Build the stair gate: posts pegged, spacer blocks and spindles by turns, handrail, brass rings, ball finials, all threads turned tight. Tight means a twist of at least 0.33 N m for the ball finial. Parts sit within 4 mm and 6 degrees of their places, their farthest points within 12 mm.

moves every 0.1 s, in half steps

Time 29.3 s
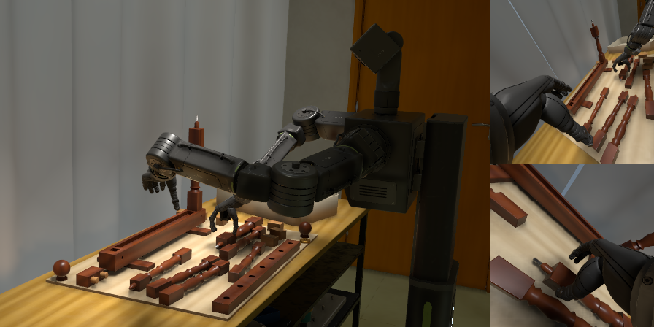C511 R489646738501600500408500539058t513504604i520574605m505575606r491534555l482533550e555564779 L459594629515592537551525418081t513510603i518411604m503410605r489410602l476412586e529570562

hold
hold
R498510500
R498522500500500502500
R498534500
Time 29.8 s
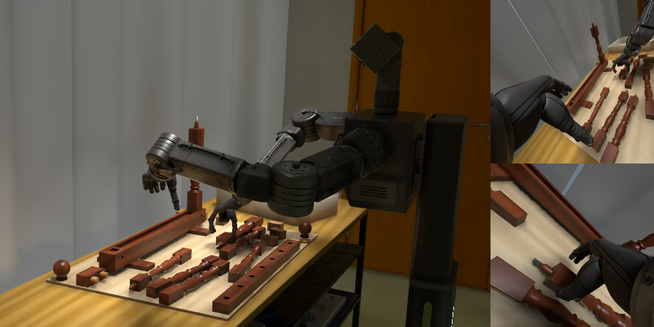C511 R489647738500600500408500540058t513504604i520574605m505575606r491534555l482533550e554565779 L459594629515592537551525418081t513510603i518411604m503410605r489410602l476412586e529570562

R500538500
R500538502
R502534502
R504522501
R504512501
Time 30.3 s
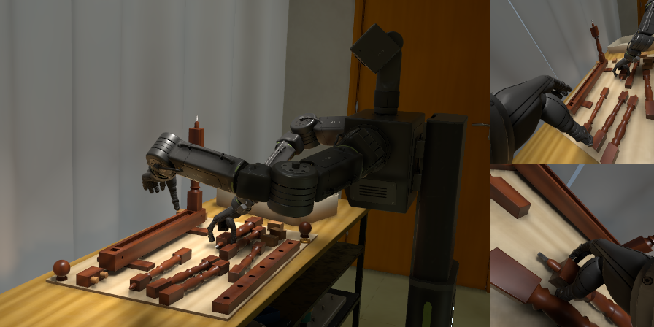C511 R488654738500600500408500539058t513504604i520574605m505575606r491534555l482533550e554570777 L459594629515592537551525418081t513510603i518411604m503410605r489410602l476412586e529570562

hold
hold
hold
R504498499t500503500i500498500m500497500
R506498499t500506500i500495500m500495500
hold
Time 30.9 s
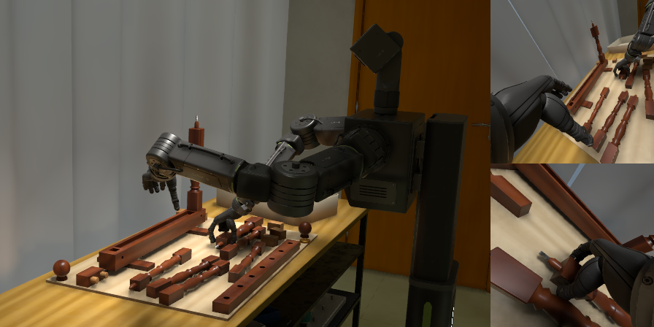C511 R489655738500600500408500539051t513508604i520571605m505571606r491534555l482533550e554571777 L459594629515592537551525418081t513510603i518411604m503410605r489410602l476412586e529570562

Rt500505500i500495500m500495500
Rt500505500i500495500m500495500
Ri500495500m500494500
Rt499504500i500495500m500494500
Rt499504500i500495500m500494500
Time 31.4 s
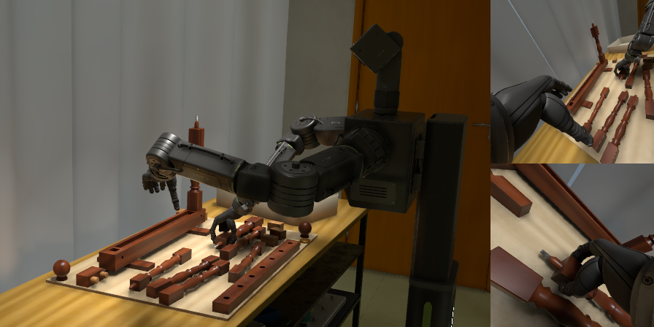C511 R489655738500600500408500539038t513513604i520564605m505564606r491534555l482533550e554571777 L459594629515592537551525418081t513510603i518411604m503410605r489410602l476412586e529570562

Rt500504500i500495500m500494500
Rt500499500i500497500m500499499
R503484497t500507499m500497498e498486498
R503458493t501514498i499495499m500494498r500500498l501500498e496470499
R503422495498500500500t501519496i499493498m500492497e504450509
R508392507m500492498r500500497e515432523
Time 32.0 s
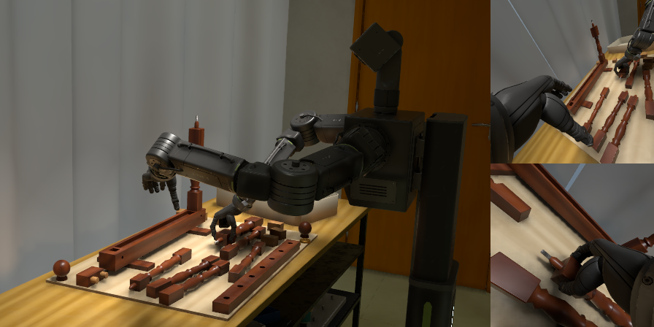C511 R489650737500600500408500540035t512514604i520562605m505562605r491534554l482533548e554567778 L459594629515592537551525418081t513510603i518411604m503410605r489410602l476412586e529569562

R511372522i499491498m500490497l501500498e532420532
R518362535r500500498e543416536
R523362548r500500498l500500498e556416539
R527366558
R531372567t501518497r500500498l500500498
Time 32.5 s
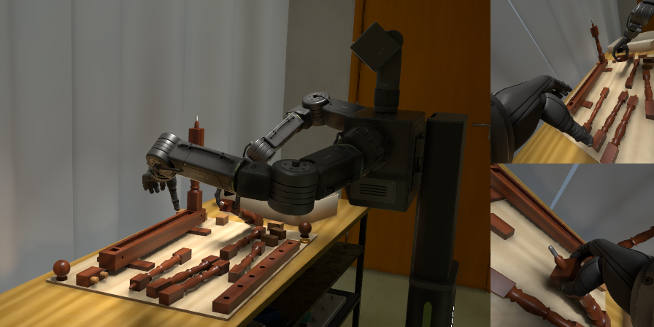C511 R492624744499600500408500540035t513514604i520562605m506562605r492534551l482533546e563551786 L459594629515592537551525418081t513510603i518411604m503410605r489410602l476412586e529569562

R535376574
R539382584r500500498l500501498
R541390593
R545400601e602472535
R548410608i500492499r500501499l500501499
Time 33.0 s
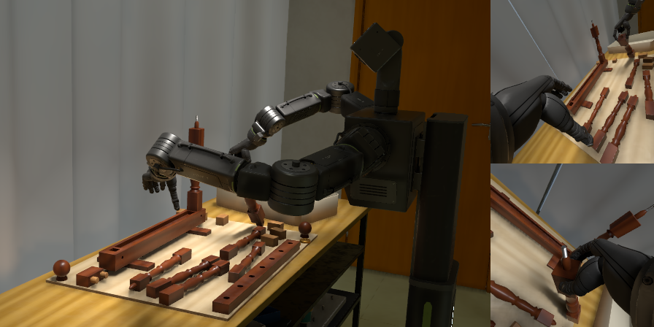C511 R499601760499600499408500540035t513514605i520562605m506562605r492534549l482534544e583542794 L459594629515592537551525418081t513510603i518411604m503410605r489410602l476412586e529569562

R551422614
R553432620
R554444623
R554456627r500501499
R554468623e580524511
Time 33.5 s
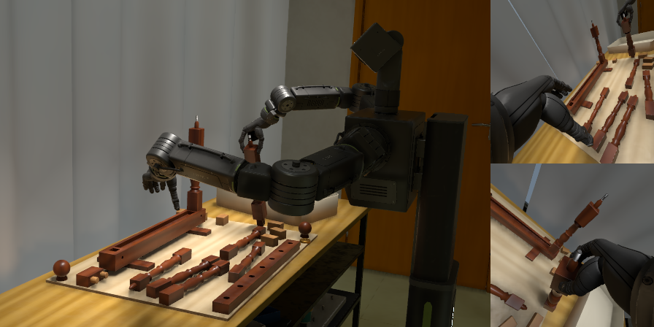C511 R509588783499600499408500539035t513514605i520561605m506562605r492535548l482535543e603545799 L459594629515592537551525418081t513510603i518411604m503410605r489410602l476412586e529569562

R552480616
R544488599
R536496580
R525484556
R515460532
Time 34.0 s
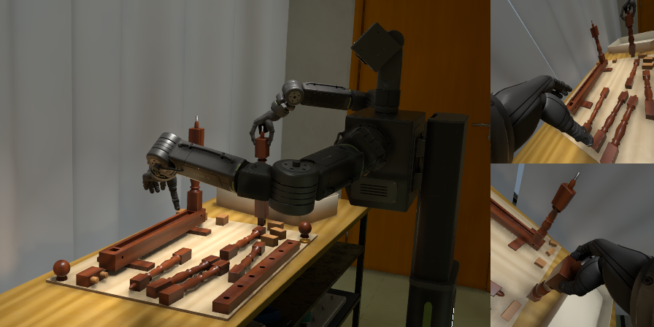C511 R517585802500600499408500539035t513514605i520562605m506562605r492535547l482535543e614549800 L459594629515592537551525418081t513510603i518411604m503410605r489410602l476412586e529569562

R507428513
R502400502
R503392497
R503402495e482460492
R503428497t502518496r499501500
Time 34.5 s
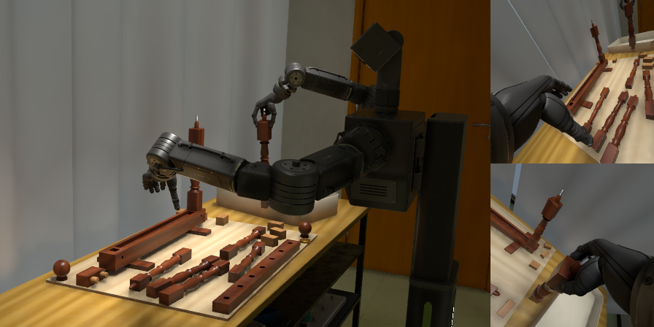C511 R518568804500600499408500540035t513514605i520562605m506562605r492535547l482535543e612545799 L459594629515592537551525418081t513510603i518411604m503410605r489410602l476412586e529569562

R502458500
R502480500
hold
hold
hold
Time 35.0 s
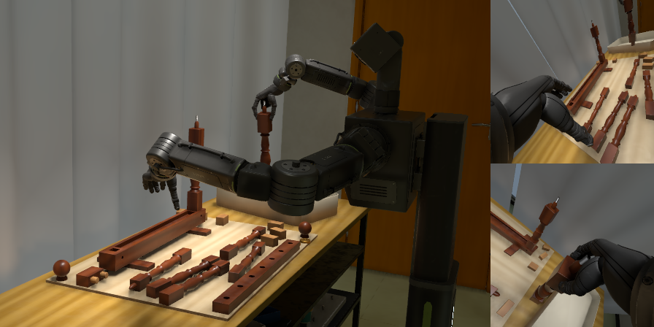C511 R518563804500600499408500540035t514514605i520562605m506562605r491536547l482535543e612542799 L459594629515592537551525418081t513510603i518411604m503410605r489410602l476412586e529569562

hold
hold
Rm499491498
R503498497
hold
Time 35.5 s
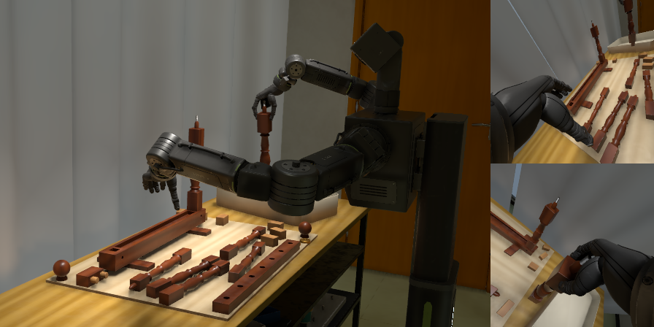C511 R518563804500600499408500540035t514514605i520562605m506562606r491536547l482535543e612542799 L459594629515592537551525418081t513510603i518411604m503410605r489410602l476412586e529569562

hold
hold
R502474500
R502454500
R502438498e490464490
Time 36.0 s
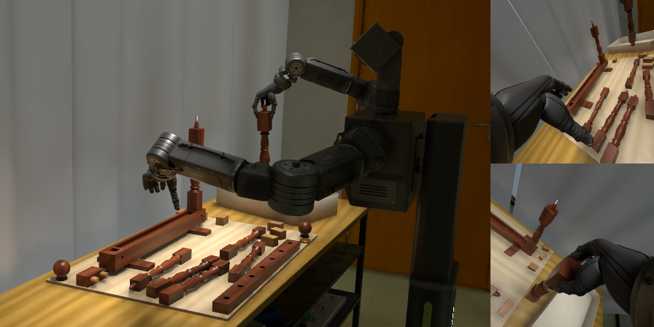C511 R518561804500600499408500540035t514515605i520562605m506562606r491536547l482535543e611541799 L459594629515592537551525418081t513510603i518411604m503410605r489410602l476412586e529569562

R503440497e491458488
R503456497e495464489
R504474499
hold
hold
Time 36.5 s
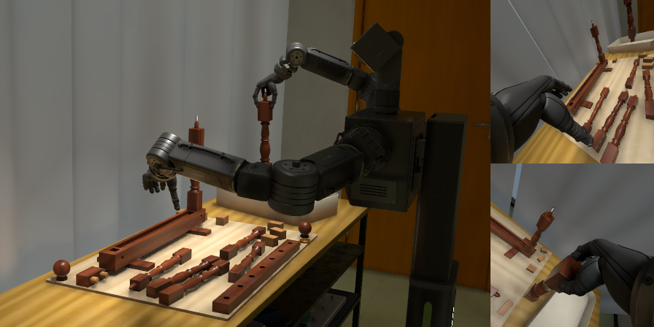C511 R518553804500600499408500539035t514515605i520562605m506562606r491536547l482535543e610536797 L459594629515592537551525418081t513510603i518411604m503410605r489410602l476412586e529569562

hold
hold
B500504505
B500516518
B501531534
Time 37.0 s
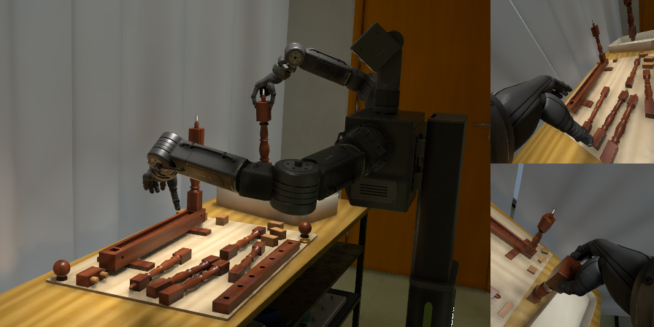C511 R515554802499600499407500538035t514515605i520562606m506562606r491536547l482535543e607536795 L459593625514592536552525418081t513510603i518411604m503410605r489410602l476412586e530569558

Rt500518496 B501541545
B500543547
B500535539
L510494506500500500500 B500520523
B502511513
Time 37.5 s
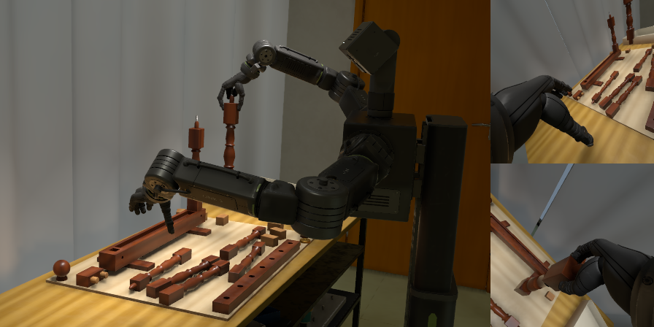C511 R490552767500600500403500525035t513515605i520562606m506562606r491536547l482535543e583536777 L459595585509591540563525427081t513510603i518411604m503410605r489410602l476412586e540569532

B505516520
B509530536
B511540548
B512541548
B510532537
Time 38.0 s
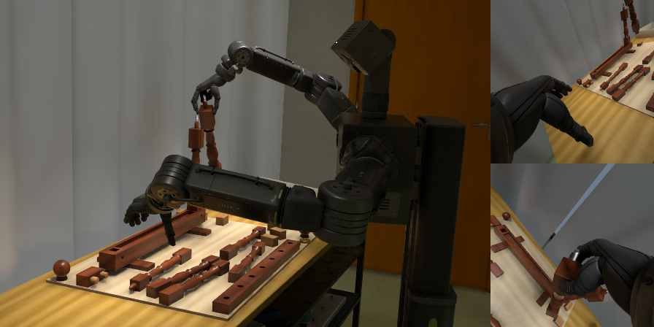C511 R468553739500600500401500512035t512515604i521562606m505562606r491536547l482535543e560535759 L461594555504592540572525436081t513510603i518411604m503410605r489410602l476412586e548569511

B505516518
hold
hold
hold
hold
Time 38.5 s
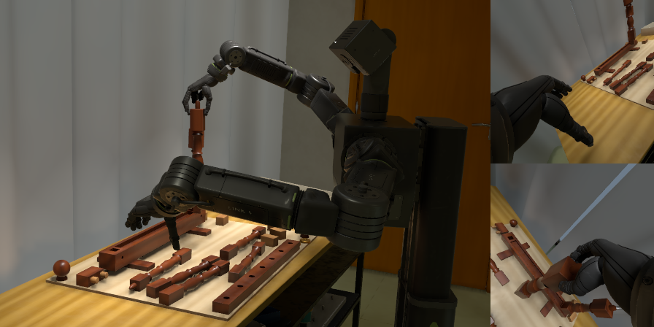C511 R466554735500600498400500509035t513515604i521562606m505562606r491536547l482535543e555536755 L464592550502592539574525437081t513510603i518411604m503410605r489410602l476412586e551569506

hold
hold
hold
hold
hold
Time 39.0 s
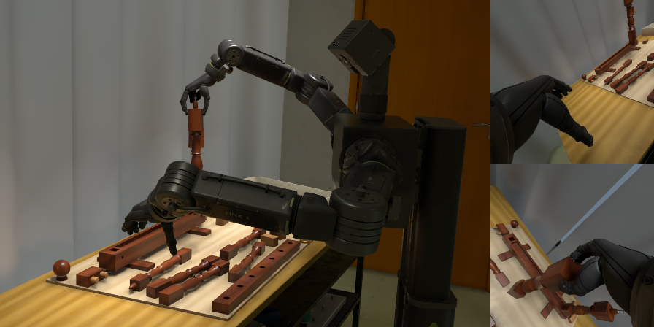C511 R465553732500600499400500509035t513515604i521562606m505562606r491536547l482535543e555536755 L463594548503592540574525438081t513510603i518411604m503410605r489410602l476412586e551569506

hold
hold
hold
hold
R501498494t502521495i498489497m499489496
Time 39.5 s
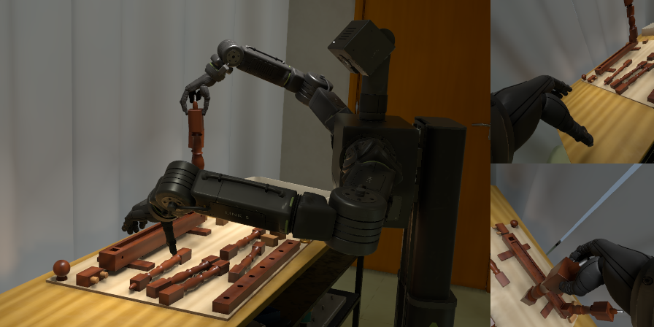C511 R465553732500600499400500509035t513515604i521562606m505562606r491536547l482535543e555536755 L463594548503592540574525438081t513510603i518411604m503410605r489410602l476412586e551569506

R497500484500502502500t504532490i498483496m499483494
R490504463501506504500t504535487i498482495m499481493
R482508445501508506500t504536487i498481495
R475512422502510508500t504537486
R467514405500512510500
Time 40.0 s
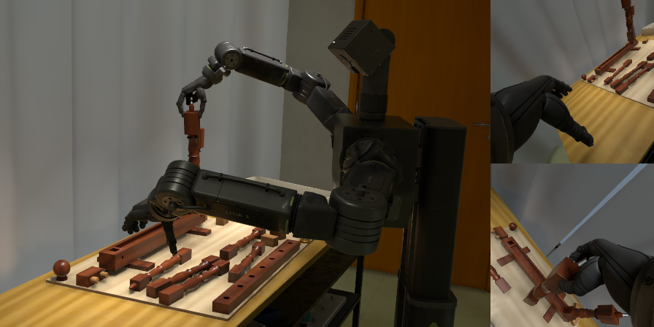C511 R462555725497600500401497513034t513515605i520561605m505561606r491536547l482535543e552534753 L463594548503592540574525438081t513510603i518411604m503410605r489410602l476412586e551569506

R461518388501516512500e446460459
R459520380501516514500e438456448
R456522374501518514500e431454437
R456522374501518514500e425458428
R454522375501518514500e421462419
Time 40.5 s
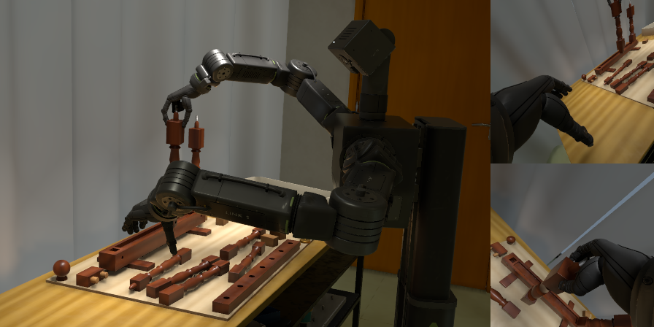C511 R452559702489599502404489524033t514515605i520562606m505561606r491536547l482535543e540526743 L463594548503592540574525438081t513510603i518411604m503410605r489410602l476412586e551569506

R451520380501516514500t502536486e419468411
R444520393501514512500e423478410
R438520413501514512500e427488411
R431518439500510510500e436500424
R431516464500508508500e445510436
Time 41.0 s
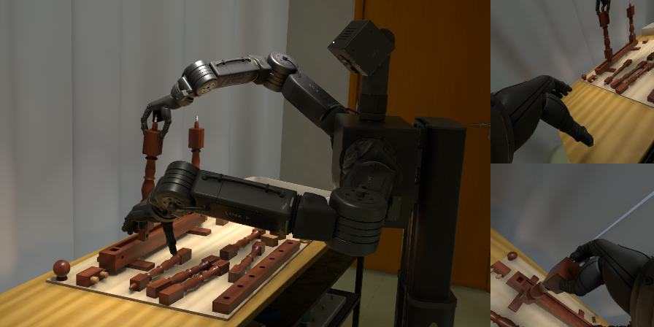C511 R440564681482598505408481534033t513515604i520562606m505561606r491536547l482535543e524521726 L463594548503592540574525438081t513510603i518411604m503410605r489410602l476412586e551569506

R436512489e457516454
R446508506e468516468
R460502513
R474500514
R488498509
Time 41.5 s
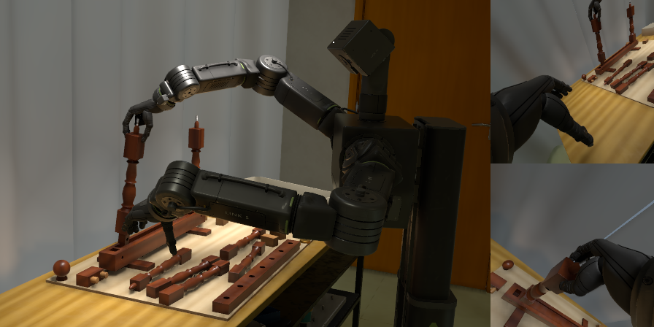C511 R429566680481598505409480535033t512515604i520562606m505561606r491536547l482535543e518524719 L463594548503592540574525438081t513510603i518411604m503410605r489410602l476412586e551569506

hold
hold
Rm500481492
hold
hold
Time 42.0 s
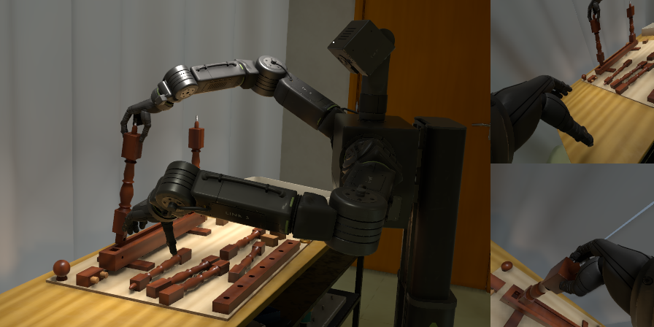C511 R428566681480598505409480535033t512515604i520561606m505561606r491536547l482535543e518524719 L463594548503592540574525438081t513510603i518411604m503410605r489410602l476412586e551569506

hold
R503496503
R503496505
hold
hold
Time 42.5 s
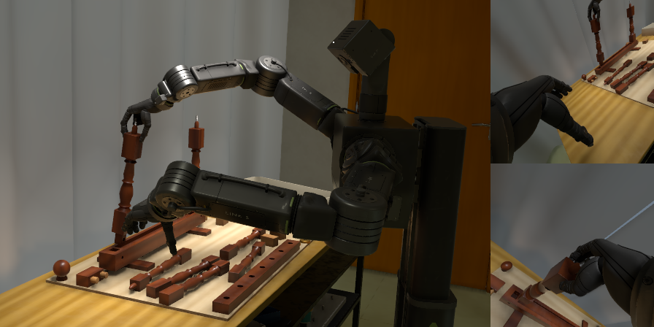C511 R428566681480598505409480535033t512515604i520561606m505561606r491536547l482535543e518524719 L463594548503592540574525438081t513510603i518411604m503410605r489410602l476412586e551569506

hold
hold
R505496503498500502500
R505496503495500503500
R505496503491500504500
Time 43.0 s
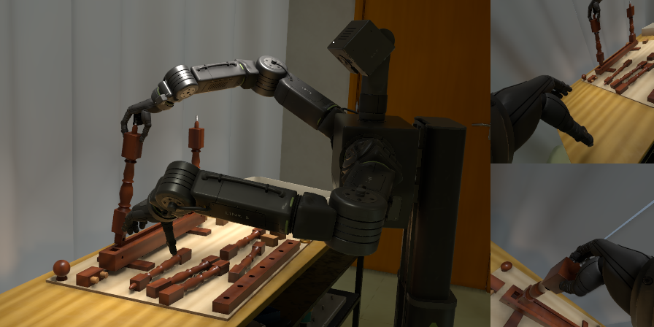C511 R428566681480598504409479535033t512515604i520561606m505561606r491536547l482535543e518524720 L463594548503592540574525438081t513510603i518411604m503410605r489410602l476412586e551569506

R505496505487500505500
R505498505483498508500
R506498507479498509500
R505498505479498509500
R503496505481498508500
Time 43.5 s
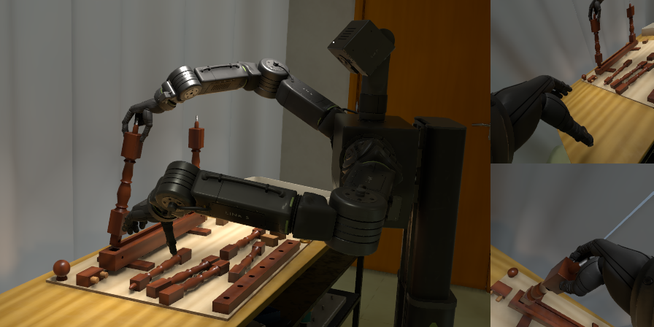C511 R428566681476597495409479537033t512515604i520561606m505561606r491536547l482535543e520526725 L463594548503592540574525438081t513510603i518411604m503410605r489410602l476412586e551569506

R503496505
R503496503491498504500
hold
hold
hold
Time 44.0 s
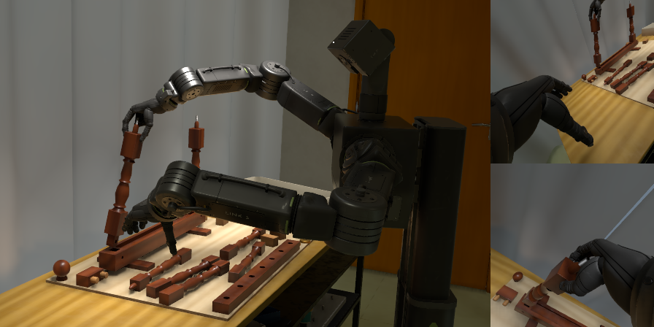C511 R428566682473595487410479537033t512515604i520561606m505561606r491536547l482535543e521527727 L463594548503592540574525438081t513510603i518411604m503410605r489410602l476412586e551569506

R505502505
R506506507
R506510509500502502500
R506512509
R506512507
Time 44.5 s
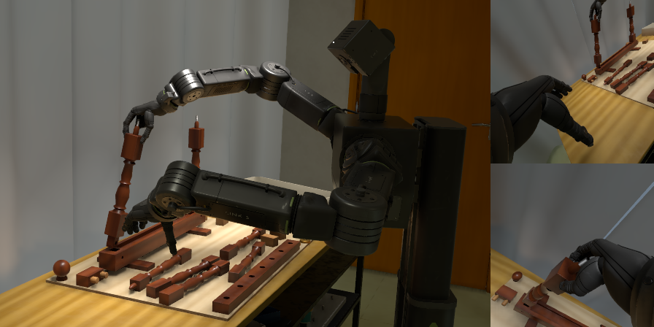C511 R429567682472595487410479538033t512515604i520561606m505561606r491536547l482535543e521528728 L463594548503592540574525438081t513510603i518411604m503410605r489410602l476412586e551569506

R507510505
R510506506
R514502509
R517500511
R517498511500500500500
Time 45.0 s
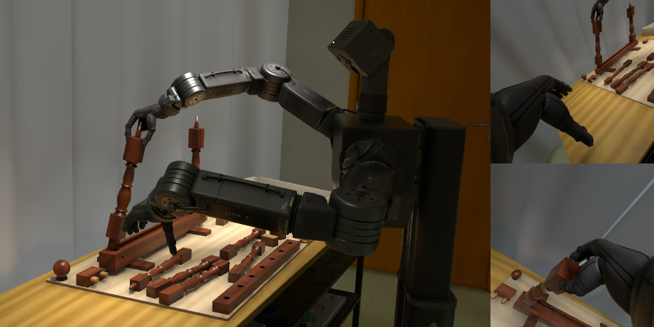C511 R430569684472595487410479538033t512515604i520561606m505561606r491536547l482535543e522529730 L463594548503592540574525438081t513510603i518411604m503410605r489410602l476412586e551569506

R503498503503500495500
R487496497506500490500e481490469
R473496489510500488500
R466496485513500485500t505536486i498481494
R458496478515500482500
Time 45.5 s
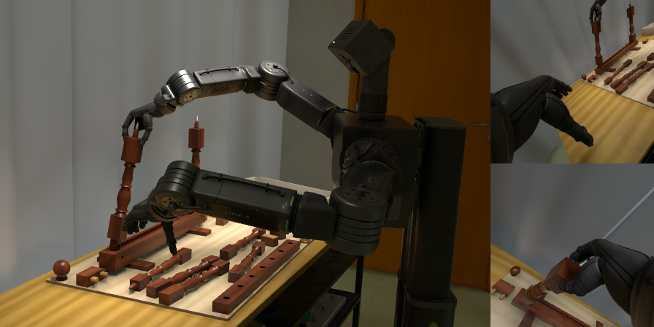C511 R427569683478597492409483537033t512515605i520561605m505561606r491536547l482535543e519527725 L463594548503592540574525438081t513510603i518411604m503410605r489410602l476412586e551569506

R449496474516500480500
R444496469518500480500
R444500467518500480500
R460502474513500485500
hold
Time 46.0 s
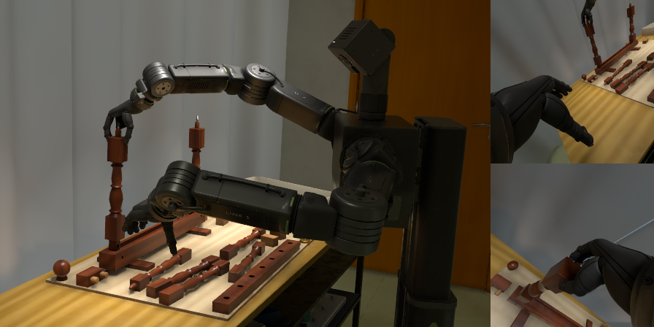C511 R417568677492600503407492536033t513515605i520561605m505561606r491536547l482535543e509530706 L463594548503592540574525438081t513510603i518411604m503410605r489410602l476412586e551569506

hold
hold
hold
hold
hold
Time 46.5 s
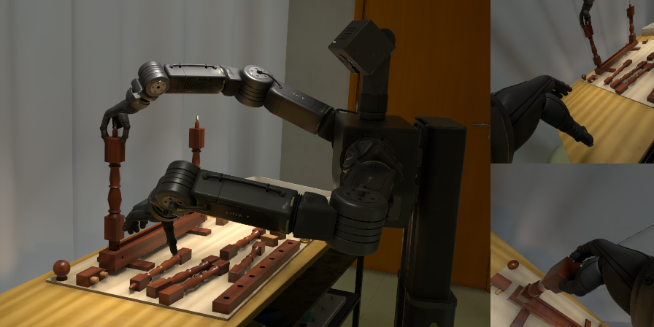C511 R416568677494600504407493536033t513515605i520561605m505561606r491536547l482535543e508531704 L463594548503592540574525438081t513510603i518411604m503410605r489410602l476412586e551569506

R501510504t504538485i497480494
R501518506t504539484m499480492
R501524506
R501532506
R499536506
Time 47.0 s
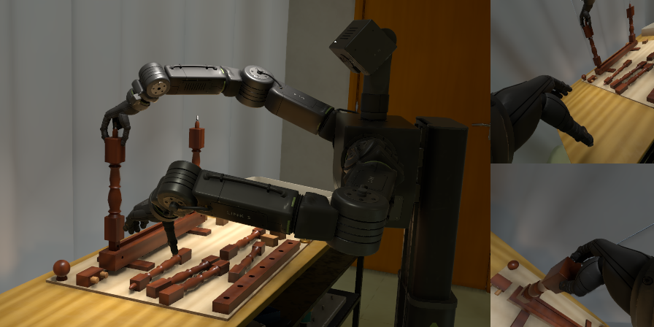C511 R416569677493600504407492536033t513515604i519561605m504561606r491536547l482535543e508531704 L464593548502592540574525438081t513510603i518411604m503410605r489410602l476412586e551569506

R499542506500500498500
R497546507
R498548509500498498500e497512507
R498548509
R500546508
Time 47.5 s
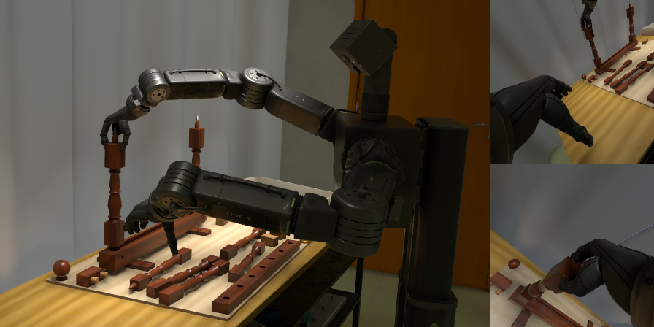C511 R416573677493600503407492535033t513515604i519561605m504561605r491536547l482535543e507533705 L464594548503592540574525438081t513510603i518411604m503410605r489410602l476412586e551569506

R499538506
hold
R499526504
hold
hold
R501526504500498498500t504541483i499478493m500479491
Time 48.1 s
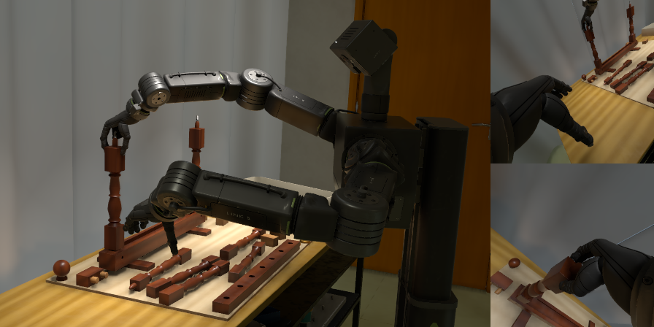C511 R416575677493600504407492535033t513515604i519561605m504561605r491536547l482535543e507533705 L464594548503592540574525438081t513510603i518411604m503410605r489410602l476412586e551569506

R499530504t505542481i499477492m500478490
R499536504500496498500
R499536504500496498500t505543481
R499534504
hold
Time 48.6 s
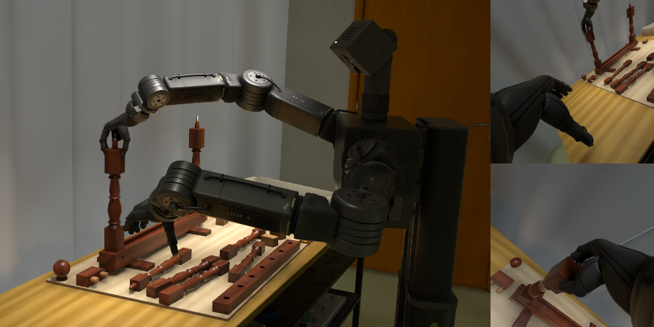C511 R416577677493600503406493533033t513515604i520560605m504560604r491536547l482535543e507534706 L464594548503592540574525438081t513510603i518411604m503410605r489410602l476412586e551569506

R501528504
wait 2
R501512504t502524494i499489498m501489497
R501502504t500501500i500499500m500499500
R501498504t500499500i500501500m500501500
R501498504500498500500t500499500i500502500m499501500
